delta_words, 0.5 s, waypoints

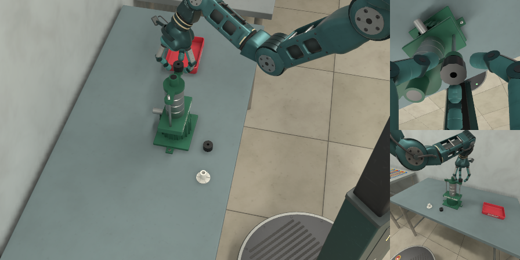R -51 1106 1104, 0 100 0, 96 0 29, 44, tips 0 -31 152, 26 15 152, -26 15 152. Base. Camera 1363, 0 79 61, 100 0 0

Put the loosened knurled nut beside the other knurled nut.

R left 1 near 1 cw 25 close 31t500514499i488493498m512493498 B500500500
